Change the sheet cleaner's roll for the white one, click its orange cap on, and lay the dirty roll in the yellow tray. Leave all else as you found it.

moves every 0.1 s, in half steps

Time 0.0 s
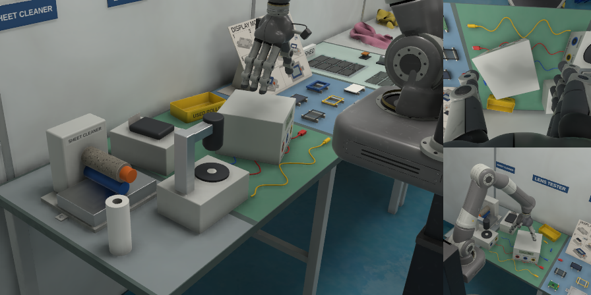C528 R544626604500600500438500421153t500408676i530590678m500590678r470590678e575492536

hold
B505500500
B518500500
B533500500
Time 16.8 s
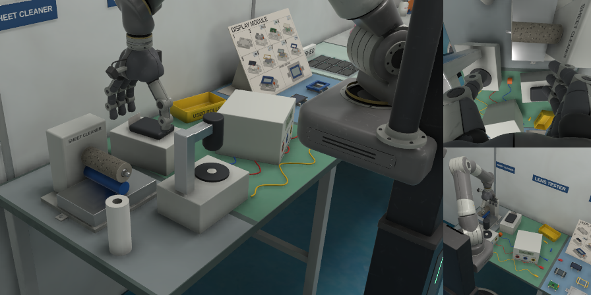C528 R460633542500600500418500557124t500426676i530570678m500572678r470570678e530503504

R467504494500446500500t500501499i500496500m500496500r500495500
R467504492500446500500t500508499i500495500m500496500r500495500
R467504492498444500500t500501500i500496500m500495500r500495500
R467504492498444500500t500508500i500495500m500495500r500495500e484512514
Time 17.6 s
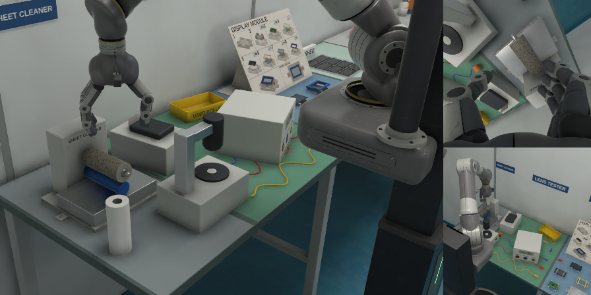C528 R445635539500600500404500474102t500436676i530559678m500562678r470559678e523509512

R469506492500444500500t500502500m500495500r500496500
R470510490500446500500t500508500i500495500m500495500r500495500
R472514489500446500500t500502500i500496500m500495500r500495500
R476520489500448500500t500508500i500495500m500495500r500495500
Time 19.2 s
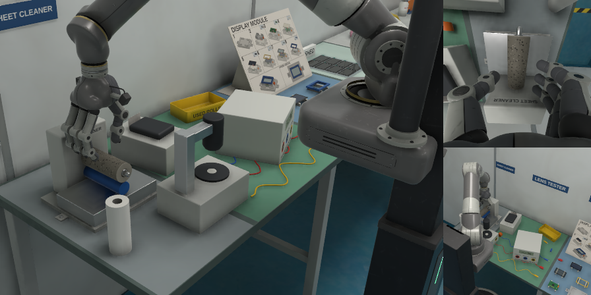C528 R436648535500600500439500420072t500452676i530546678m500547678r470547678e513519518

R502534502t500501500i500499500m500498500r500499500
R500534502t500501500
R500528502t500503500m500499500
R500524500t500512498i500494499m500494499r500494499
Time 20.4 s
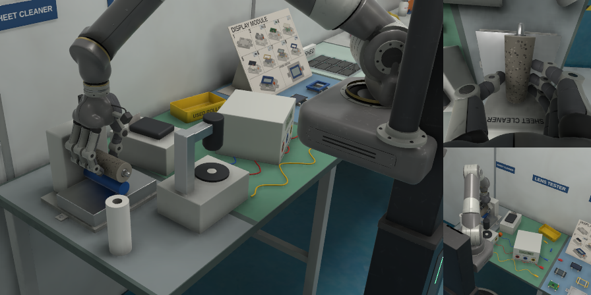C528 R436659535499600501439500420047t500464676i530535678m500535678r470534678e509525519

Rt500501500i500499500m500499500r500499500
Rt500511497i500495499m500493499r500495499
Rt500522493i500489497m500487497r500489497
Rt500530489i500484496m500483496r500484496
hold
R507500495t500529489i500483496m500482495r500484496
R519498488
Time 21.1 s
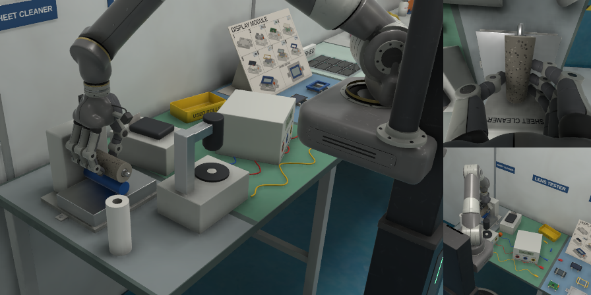C528 R437659534499600501439500420044t500467675i530534678m500534678r470534678e510525518

R530498478
R537498473
R544498466500502500500
R555500457
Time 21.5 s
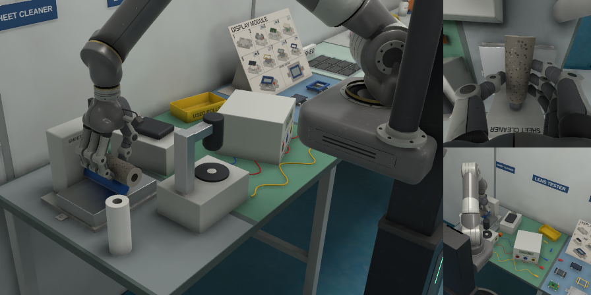C528 R444659528499600501439500421043t500467675i530534678m500533678r470533678e513519515

R561498452e527468471
R563498452e528470468
R559498454498500496500e526474479
R552496461495500493500e517482492
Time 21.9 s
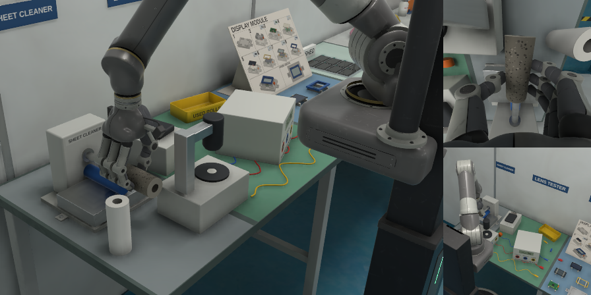C528 R458659518500600500439500421043t500467675i530534678m500533678r470533678e520513510

R539490471488500485500e505492509
R526486481481500476500
R515484488478500472500
R509486493481500474500
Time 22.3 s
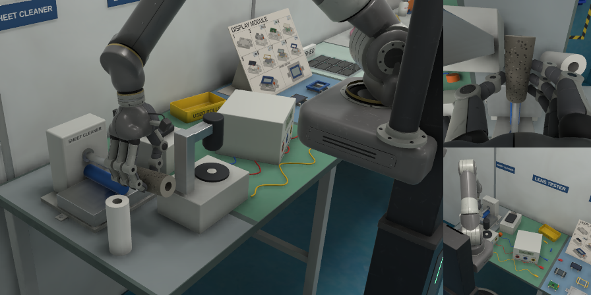C528 R465656513515598489439500421043t500467675i530534678m500533678r470533678e519513514

R507480493486500482500
R507466495493500491500
R501450506498504498500
R489434522502510500500
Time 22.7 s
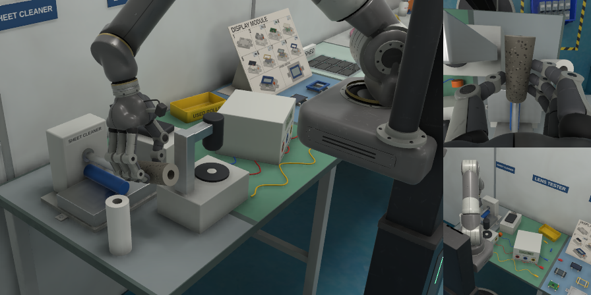C528 R466649512522596482438500422043t500467675i530534678m500533678r470533678e520512517

R472436550504524501500
R457454578506542503500
R454470598508552503500
R461476606510554503500
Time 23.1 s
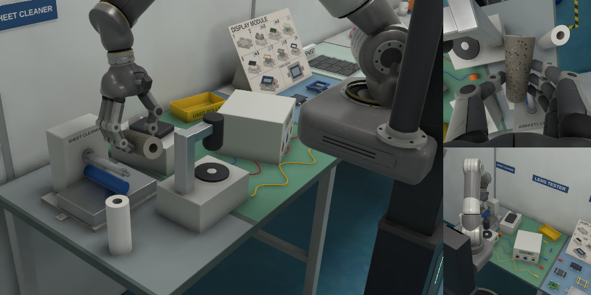C528 R458638528515597482418502442043t500467675i530534678m500533678r470533678e522509521

R473482610510554503500e498504518
R492490616511552505500e500502520
R509498620511552505500
R521502622511550505500
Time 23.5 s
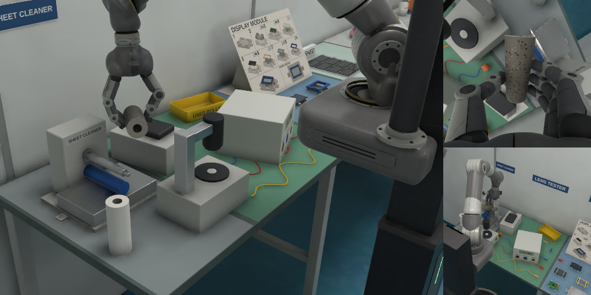C528 R455636553506599485402503481043t500467675i530534678m500533678r470533678e522510527

R525504622509548505500
R527506620509548505500
R527506618510546503500
R527506618510546503500e493514525
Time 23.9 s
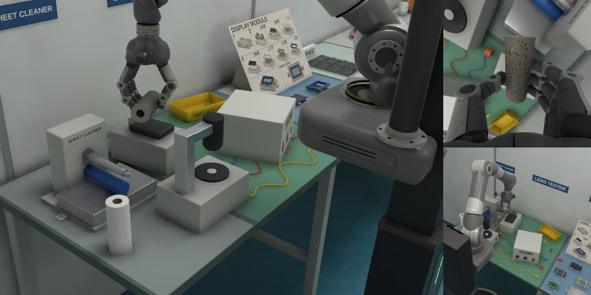C528 R461637580499600491402500518043t500467675i530534678m500533678r470533678e523511535

R527506618511548505500e491518527
R527506620511546505500e492520533
R527508620508542503500e489526538
R529512619508538503500
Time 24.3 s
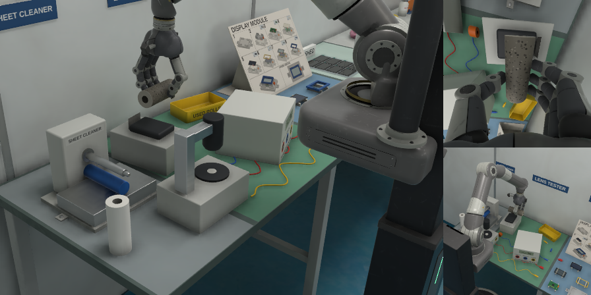C528 R467639607495600499414496551043t500467675i530534678m500533678r470533678e521516542

R530516615508534503500
R532518615506528503500
R532522615504522503500
R534526615504518501500
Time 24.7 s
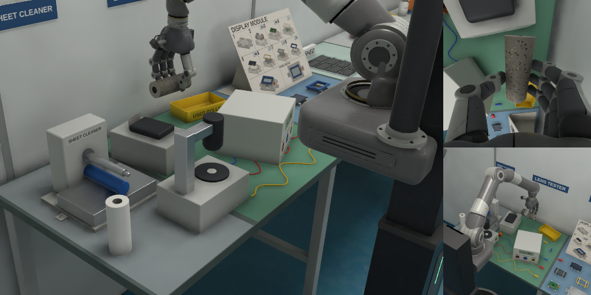C528 R473643633494600505428492569043t500467675i530534678m500533678r470533678e519525555

R536528612504512501500
R538532612504506501500
R538534612502504502500e515568575
R538534610502504502500e518576576
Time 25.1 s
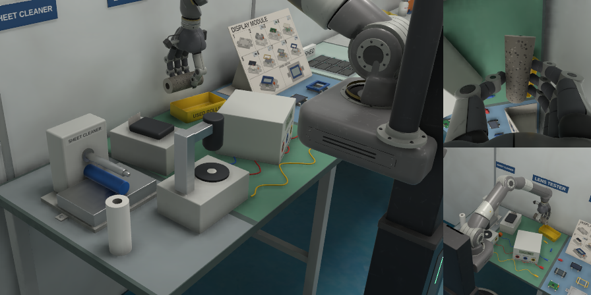C528 R482651659494600507433491574043t500467675i530534678m500533678r470533678e522539572

R532540597
R525552573
R516556544502500502500
R504550516
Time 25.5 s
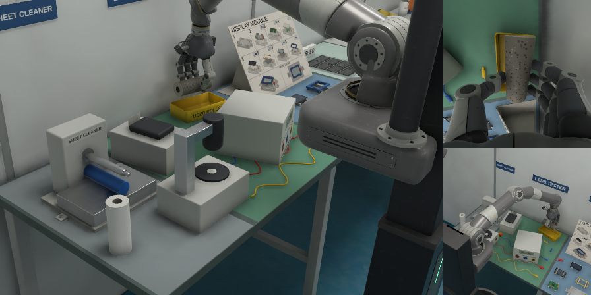C528 R488662676494600507434490575043t500467675i530534678m500533678r470533678e526555586

R498532500
R498512496
hold
R500498500
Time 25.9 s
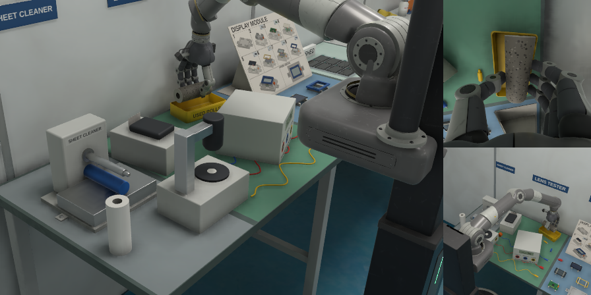C528 R488666676493599508434490575043t500467675i530534678m500533678r470533678e526558586

hold
Rt500528490
hold
R508508503500502500500
R520522512498504500500
R524534513
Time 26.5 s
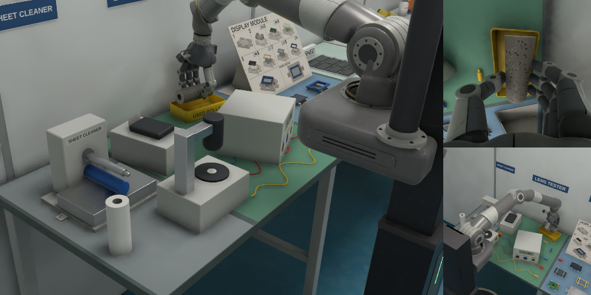C528 R490668677494599508435490576043t500467675i530534678m500533678r470533678e527560588

R517534510500502502500
R506532503
R500528500
R500520500
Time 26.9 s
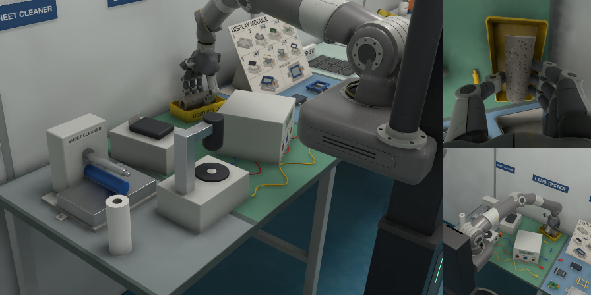C528 R492676678493599508436490576043t500467675i530534678m500533678r470533678e528564590

R500508500
hold
hold
Rt500514496i500492498m500491498r500492498
Rt500501500i500499500m500499500r500499500
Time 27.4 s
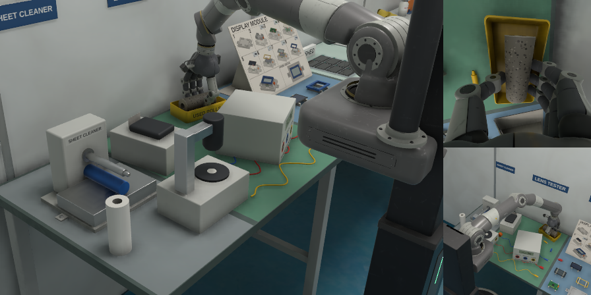C528 R492677678493599508436489576043t500467675i530533678m500533678r470533678e528565590

Rt500498500i500502500m500502500r500502500
R502504500t500498500
Ri500502500m500502500r500502500
hold
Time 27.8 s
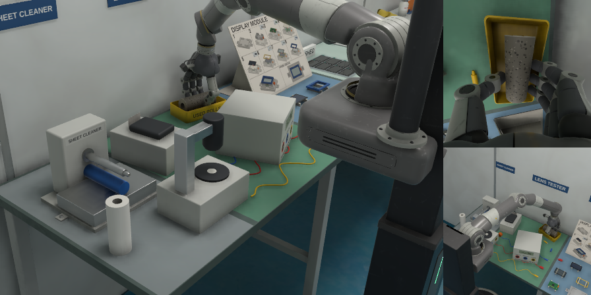C528 R492676678493599508436489576045t500466675i530534678m500534678r470534678e529565590

R502494500i500502500m500502500
R500470498t500498500r500502500
R497440488499496494500t500498500
R493416473496490486500r500500501
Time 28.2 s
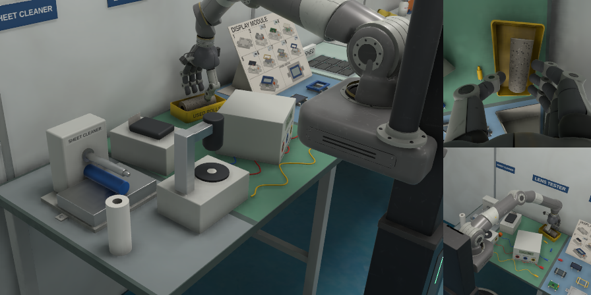C528 R492667677495600507434491575049t500464675i530536678m500536678r470536678e528560588

R486410449495482474500t500496500i500502500m500502500r500502500
R479414428494472465500
R473418413491466457500t500494501i500505500m500505500r500505500
R475420408490466455500i500504500m500504500r500504500e447496434
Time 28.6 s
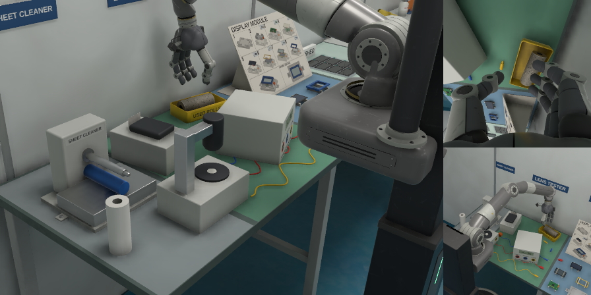C528 R487649661520598504420514559056t500460676i530539678m500539678r470539678e520551577

R477424408490468455500t500493500i500506500m500506500r500506500
R474428406490466453500t500495500m500504500r500504500
R474434402490466453500t500496500m500504500r500503500
R476442400490468455500m500502500r500502500
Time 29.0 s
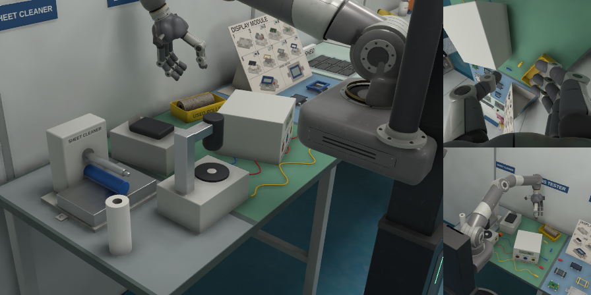C528 R483633640549587508418544536066t500454676i530544678m500544678r470543678e510550562

R475450396490466455500
R475456392492466453500
R474464388492466453500
R476472386490468455500
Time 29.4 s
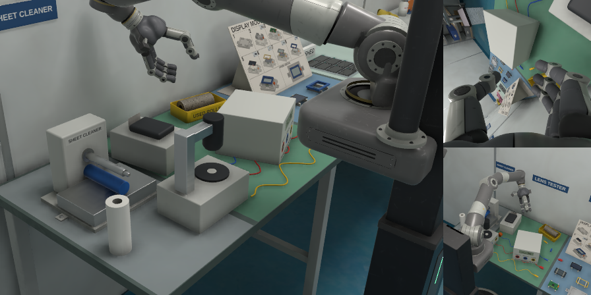C528 R478623617571567519430571512067t500454676i530544678m500544678r470544678e502551544

R475480382490468455500
R475486380492468455500
R475492378492466455500e477542396
R477494376490466455500
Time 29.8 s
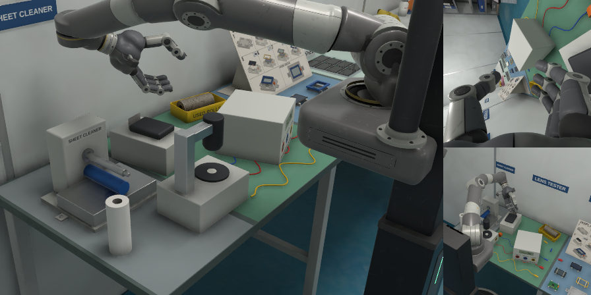C528 R472620591583543536456590492067t500454676i530544678m500544678r470544678e497557522

R479494376492468455500
R479492376492468455500
R479494376492468455500
R479494376492468455500
